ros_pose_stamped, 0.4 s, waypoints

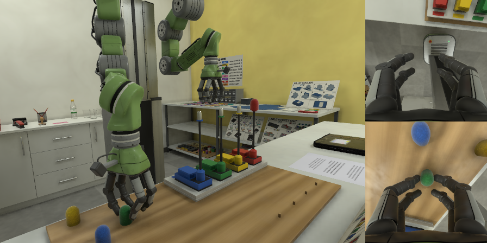R 375 -344 786, 0 0 -100, -96 -29 0, 25, tips 18 -18 147, 18 23 147, -18 18 146, -18 -19 147. L 221 179 993, 0 0 -100, -4 -100 0, 49, tips 18 33 147, 18 -32 147, -18 -32 147, -18 32 147. Base. Camera 775 -579 1057, -69 71 -17, 72 69 -3
right_pose: {position: {x: 0.3752, y: -0.3437, z: 0.7858}, orientation: {x: -0.804, y: 0.595, z: 0.000, w: 0.002}}
right_gripper: {position: 0.0246}
right_thumb: {thumb_x: 0.0183, thumb_y: -0.0180, thumb_z: 0.1468}
right_index: {index_x: 0.0184, index_y: 0.0225, index_z: 0.1465}
right_middle: {middle_x: -0.0184, middle_y: 0.0184, middle_z: 0.1464}
right_ring: {ring_x: -0.0184, ring_y: -0.0186, ring_z: 0.1466}
left_pose: {position: {x: 0.2207, y: 0.1795, z: 0.9935}, orientation: {x: -1.000, y: 0.019, z: -0.001, w: 0.002}}
left_gripper: {position: 0.0493}
left_thumb: {thumb_x: 0.0184, thumb_y: 0.0328, thumb_z: 0.1465}
left_index: {index_x: 0.0184, index_y: -0.0325, index_z: 0.1466}
left_middle: {middle_x: -0.0184, middle_y: -0.0325, middle_z: 0.1466}
left_ring: {ring_x: -0.0184, ring_y: 0.0325, ring_z: 0.1466}
base: {forward: 0.0000, left: 0.0000, turn_left: 0.000}

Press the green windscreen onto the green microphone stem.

right_pose: {position: {x: 0.3743, y: -0.3441, z: 0.7855}, orientation: {x: -0.804, y: 0.595, z: 0.000, w: 0.002}}
right_gripper: {position: 0.0265}
right_thumb: {thumb_x: 0.0183, thumb_y: -0.0190, thumb_z: 0.1468}
right_index: {index_x: 0.0184, index_y: 0.0235, index_z: 0.1465}
right_middle: {middle_x: -0.0184, middle_y: 0.0106, middle_z: 0.1464}
right_ring: {ring_x: -0.0184, ring_y: -0.0108, ring_z: 0.1466}
left_pose: {position: {x: 0.2209, y: 0.1793, z: 0.9934}, orientation: {x: -1.000, y: 0.019, z: -0.001, w: 0.001}}
left_gripper: {position: 0.0496}
left_thumb: {thumb_x: 0.0184, thumb_y: 0.0332, thumb_z: 0.1470}
left_index: {index_x: 0.0184, index_y: -0.0324, index_z: 0.1469}
left_middle: {middle_x: -0.0184, middle_y: -0.0324, middle_z: 0.1469}
left_ring: {ring_x: -0.0184, ring_y: 0.0324, ring_z: 0.1469}
